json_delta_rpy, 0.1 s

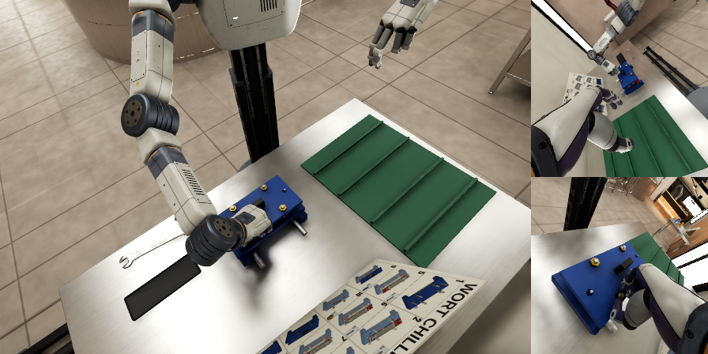R 587 -185 83, 0 0 -100, -66 75 0, 6, tips 17 32 107, 18 62 108, 7 43 74, -10 40 66, -21 39 60. L 388 243 347, 0 0 -100, -37 93 0, 70, tips 15 -5 125, 24 -89 125, 6 -89 125, -10 -40 66, -22 -40 59. Base. Camera 898 -171 745, -57 9 -82, 29 95 -10

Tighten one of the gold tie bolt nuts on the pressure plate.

{"right": {"rotation": {"roll": 0.0, "pitch": 0.1, "yaw": -3.2}, "grip": 0.04, "index": {"index_x": -0.4, "index_y": 0.4, "index_z": -1.1}}}
